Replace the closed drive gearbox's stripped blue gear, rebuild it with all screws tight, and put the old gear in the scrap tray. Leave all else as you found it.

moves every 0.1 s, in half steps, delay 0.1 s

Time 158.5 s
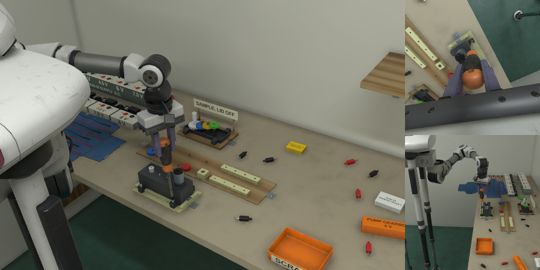C533 R465680495500600500422500437031e376617509

hold
hold
R503492501502550499500
R505482502502600499500
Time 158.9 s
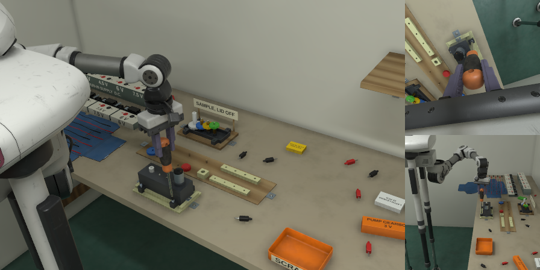C533 R465680495500600500424500435031e376618510

R506486504500622500500e510548520
R507496501499622498500
R506502499499624498500
R506500499502624499500
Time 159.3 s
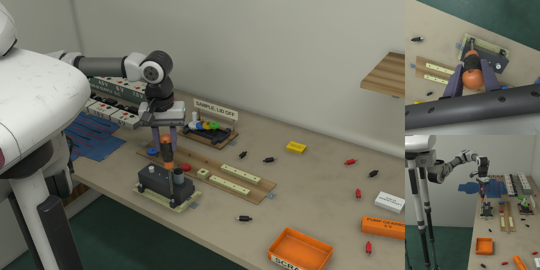C533 R467677496500600500401500517031e377627513

R505500497502622499500
R506500495500622500500e510510506
R504500494500624500500e506506504
R502500495499624498500e499492498
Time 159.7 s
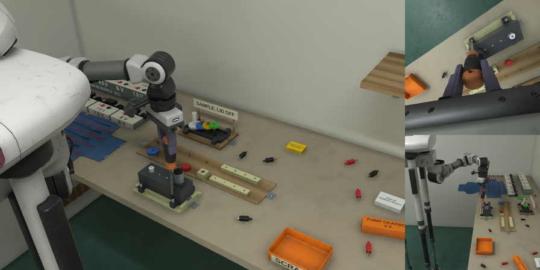C533 R468678495500600500451500587031e380633515

R501500493499624498500
R499500494500622500500e500496500
R499500494500622500500e500496500
R497500495500624500500e498500501
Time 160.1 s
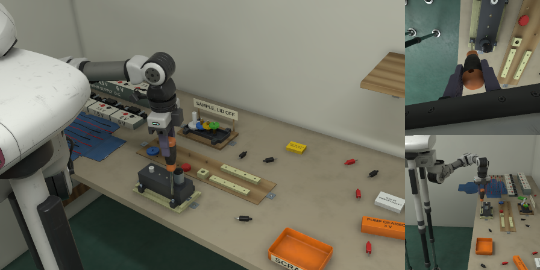C533 R468678494500600500538500593031e381633515

R496498495499624498500e495498498
R494500496499624498500
R492500497502624499500e494496496
R493500499502624499500e495500498
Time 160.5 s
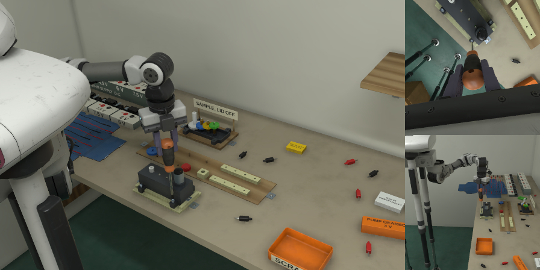C533 R467678493500600500596500528031e380634515

R494500501500622500500e494492496
R495502503500622500500e493504499
R495504503500624500500e493504499
R495506503499614498500e489500496
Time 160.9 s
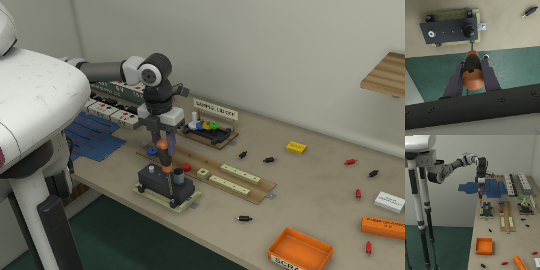C533 R466678493500600500582500442031e379633515

R498508501500564500500
R500508500500504500500
R504508498500452500500
R504508498500418500500
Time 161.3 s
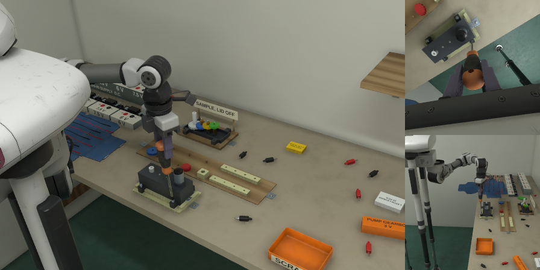C533 R465680493500600500560500420031e378633514

R505506497501394502500
R505506497501380502500
R506506499500376500500e503470492
R505506502500376500500
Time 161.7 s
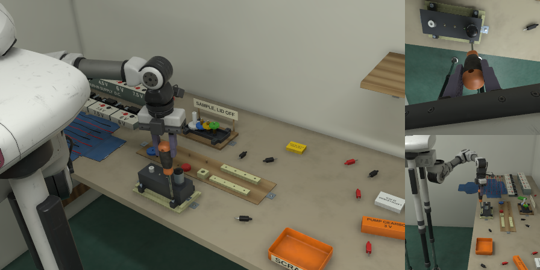C533 R467680493500600500599500484031e378626513

R505506502498376501500
R506506504498374501500
R506506504501374502500e505484497
R504506505501376502500e504494500
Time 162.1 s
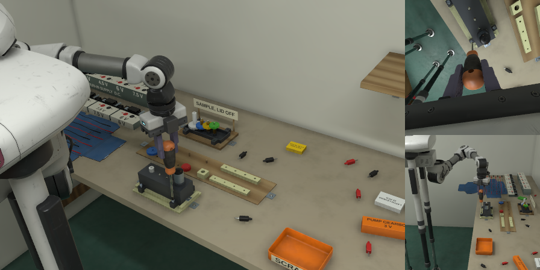C533 R468680493500600500574500568031e378618510

R503506505498376501500e502508504
R501506506498374501500e497500499
R501506506500376500500e499510503
R498506505500376500500e496500497
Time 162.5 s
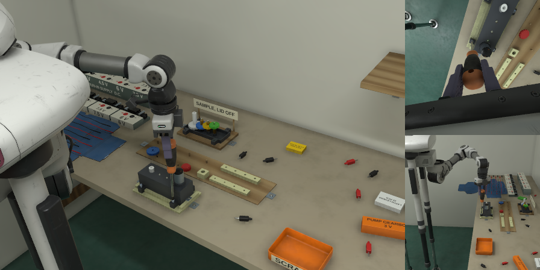C533 R468679495500600500482500598031e379617510

R496506506498376501500e494508501
R496506506498374501500e492500497
R495506504500374500500e494510501
R495506503500376500500e494500496
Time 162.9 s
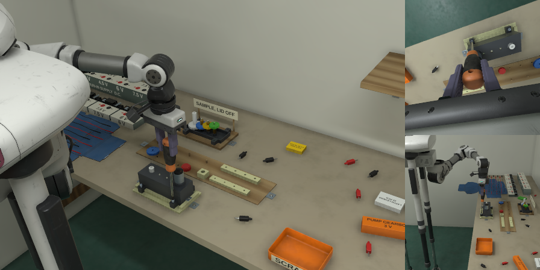C533 R467679496500600500418500557031e378617510

R494506501500376500500e496510500
R496506500500374500500e494498496
R495504498500374500500e496490493
R495504498500384500500
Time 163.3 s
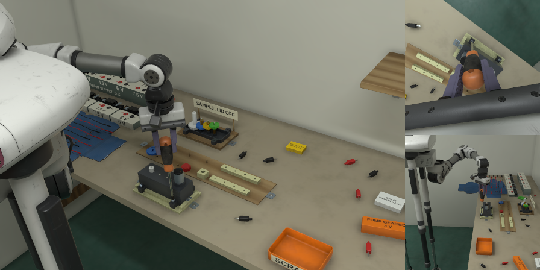C533 R466679496500600500408500461031e376616509

R496504497500426500500
R500504500500470500500
hold
hold
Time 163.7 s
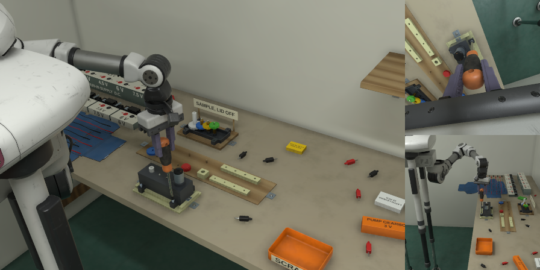C533 R465679495500600500426500433031e376613507

R503492501500550500500
R505482502501600497500e502540517
R506486504499622498500e507554523
R505496502500622500500e511554523
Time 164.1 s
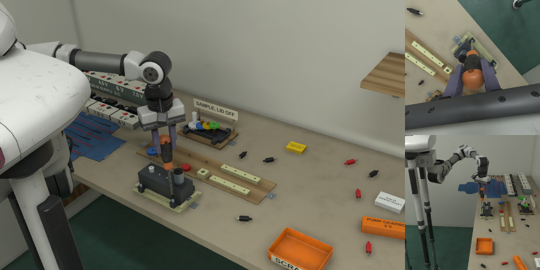C533 R466677496500600500404500473031e376617509

R506502499502622499500
R507502496501622497500
R505500497499624498500
R504500498500624500500
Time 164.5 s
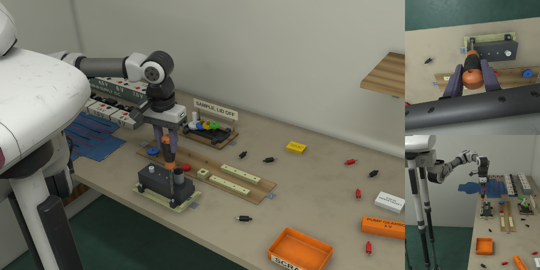C533 R468677495500600500425500567031e379630514

R505500496502624499500e510516506
R503500492501622497500e505506502
R501498493500622500500
R499500494500624500500e503500501
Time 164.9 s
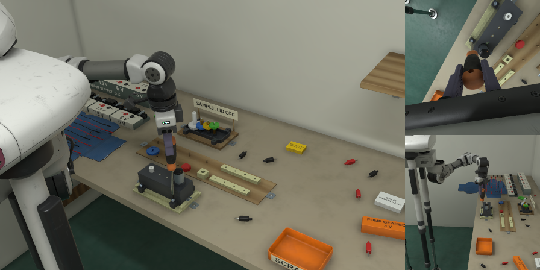C533 R468677494500600500505500600031e381634516

R497500495500624500500
R495500494499622498500e494494496
R496500495499624498500e495500498
R496500495500624500500e495492498
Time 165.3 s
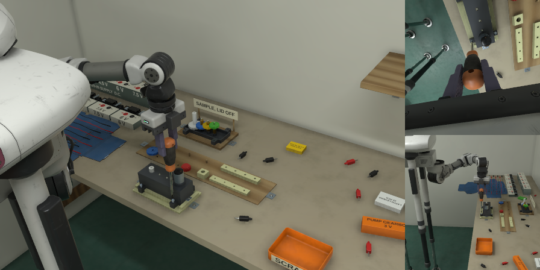C533 R468677493500600500574500567031e381634515

R495500498500624500500e497500499
R493500499500622500500e492496497
R494500501499622498500e492500497
R494502501501624497500e492504497
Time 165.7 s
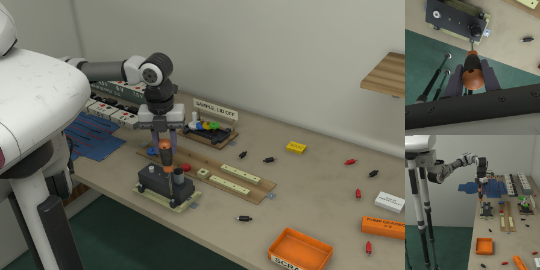C533 R466677493500600500599500484031e379633515

R495504503502624499500e490500498
R495506504502614499500
R497508504500564500500
R500510500500506500500
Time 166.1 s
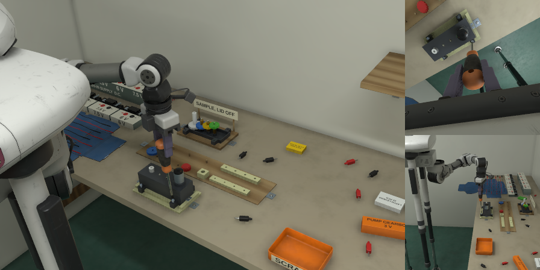C533 R465679493500600500555500416031e378634515

R503508496500452500500
R503506496501416502500e499466494
R505506497501394502500
R506506499500382500500
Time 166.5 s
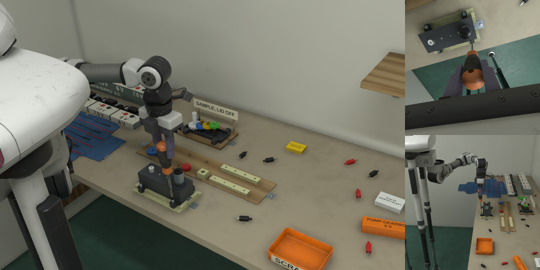C533 R466679493500600500583500444031e378632514

R506506499500376500500
R507506501500374500500e501470493
R508506503501374502500
R506506504500376500500
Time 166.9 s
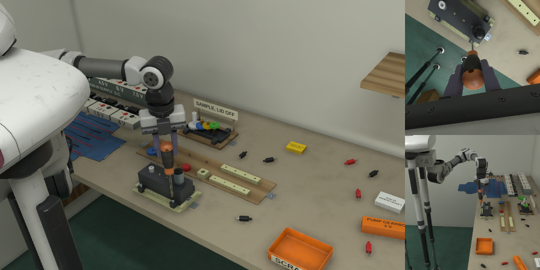C533 R467679493500600500596500529031e378624512

R504506505500376500500
R503506505500376500500e500490496
R504506507500374500500e500500500
R502506508498374501500e499508503
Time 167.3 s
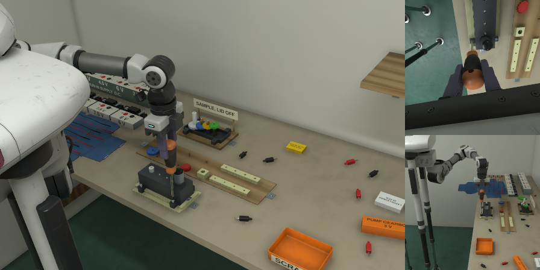C533 R468679494500600500538500593031e379617510

R499506507500376500500e497500499
R498506505501376502500e496508502
R498506505500376500500e495500498
R496506506500376500500e494508501
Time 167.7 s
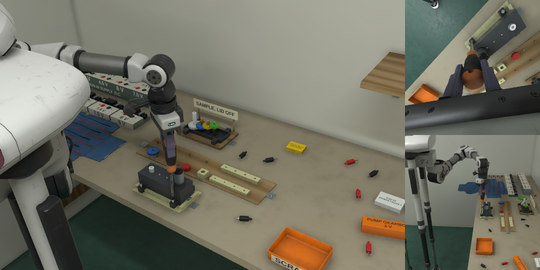C533 R468679495500600500451500587031e378617510

R495506504500374500500e492500497
R495506503500374500500e493506499
R494506501500376500500e491498495
R494506501500376500500e494500496
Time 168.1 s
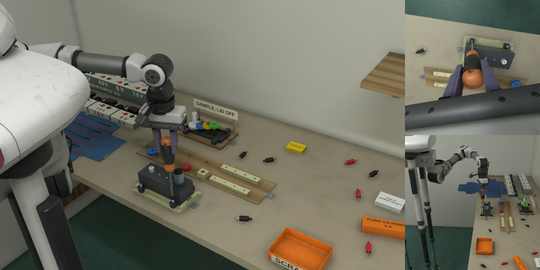C533 R467679496500600500401500516031e377617510

R495506498500374500500e491508500
R495504498501380502500
R496504497500402500500e497478488
R496504497500430500500
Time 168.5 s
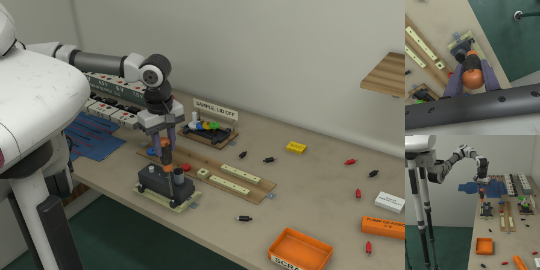C533 R465679495500600500429500430031e375615508

R499504498500462500500
hold
hold
R500492500500498500500
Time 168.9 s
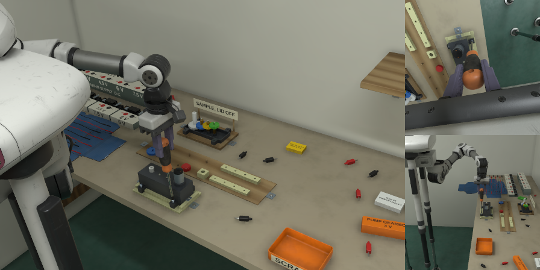C533 R465679495500600500441500419031e375613507

R500482500500500500500
R505480497500514500500
R512488492500532500500
R516494492500564500500
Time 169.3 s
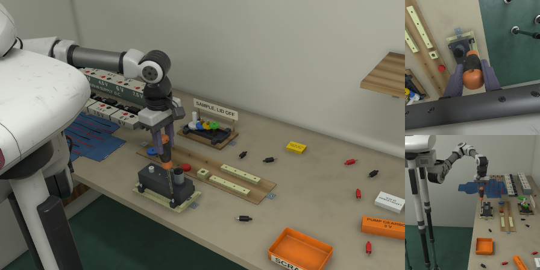C533 R466676495500600500436500423031e376612507

R519496493500594500500
R523496493499608498500e530550530
R527498491499612498500
R530500488499612498500
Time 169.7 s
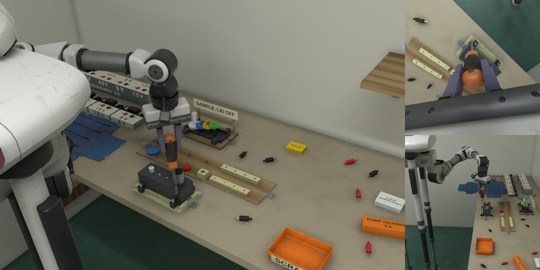C533 R471675493500600500400500490031e383622513

R531500490501612497500
R529500499501612497500
R526500512502612499500
R524500517500612500500
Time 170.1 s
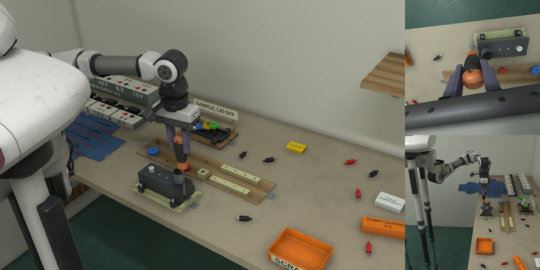C533 R477676492500600500418500558031e389627517

R525500519500612500500e521510507
R523500520499612498500e520504504
R520500519501612497500e517506503
R519500520501612497500e513496500
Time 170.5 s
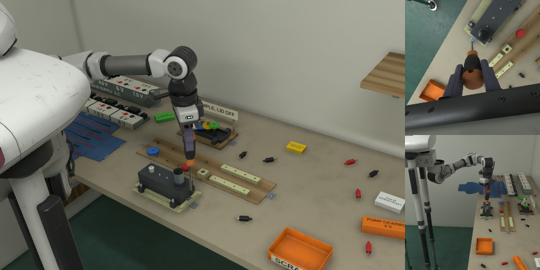C533 R482676497500600500496500600031e395632519

R519500520502614499500e514498502
R517498521500614500500e515506504
R512500521500612500500e507496501
R511500522499612498500e504498500
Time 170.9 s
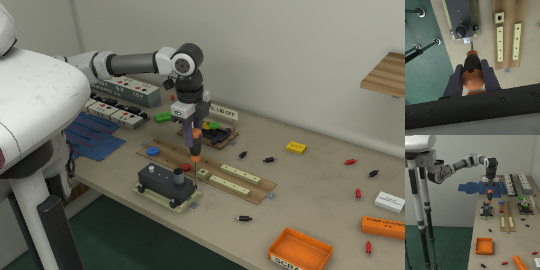C533 R485676501500600500563500578031e397632519

R506500522499612498500e503506501
R495500518499612498500e490498498
R485500519502612499500e481500498
R477498518502614499500e471496496
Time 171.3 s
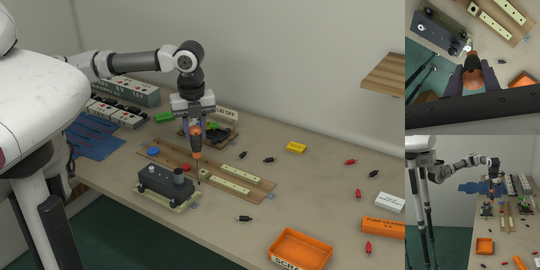C533 R485676505500600500600500497031e396632519

R476500519500614500500e471492494
R477500518500612500500
R480500514499610498500e480504496
R484500512499604498500e479494494
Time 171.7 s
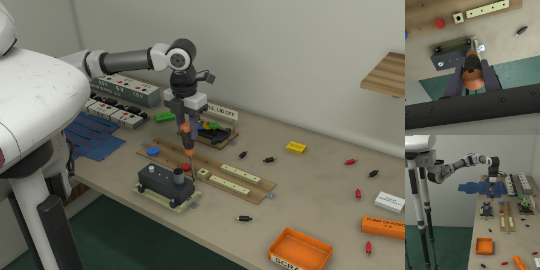C533 R480676509500600500567500425031e391632518

R486498511502592499500e485498496
R490498507502564499500e491510500
R495500504500536500500e494508501
R498500501500516500500
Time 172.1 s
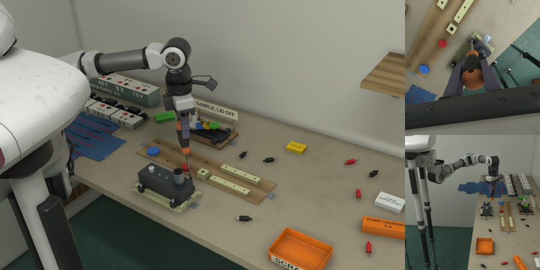C533 R478676511500600500524500403031e388633518

hold
R500500500
hold
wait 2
R499508498500494500500
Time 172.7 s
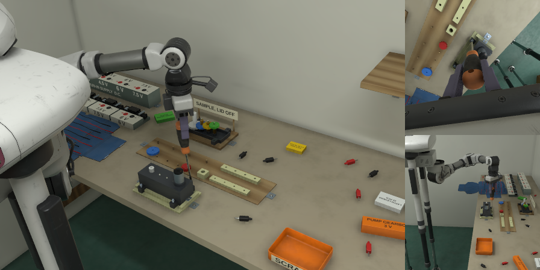C533 R478676511500600500521500402031e388633518

R497516499500490500500
R498518501500490500500
R500516500500492500500
R502512499500494500500
